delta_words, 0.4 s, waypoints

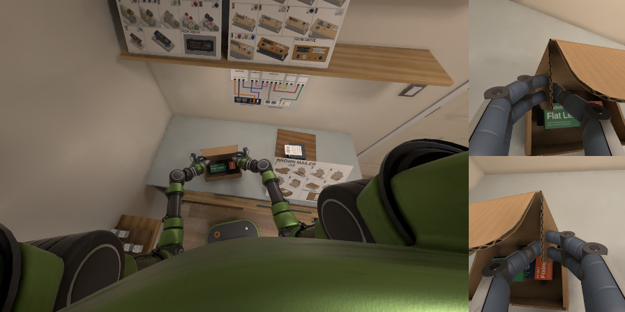R 22 848 454, -28 63 72, 96 17 23, 0, tips 0 -9 145, 12 6 146, -12 6 144. L -188 846 427, 8 62 78, 99 -16 3, 0, tips 0 8 145, 12 -7 145, -12 -6 145. Base. Camera 1030, 0 88 47, 100 0 0

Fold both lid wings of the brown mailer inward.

R right 4 down 49 near 41 tipaway 14 cw 1 tipleft 5t500515493i500489495m500491497 L right 8 down 50 near 41 tipaway 14 ccw 1 tipright 1t500485492i500512495m500511495 B500500500
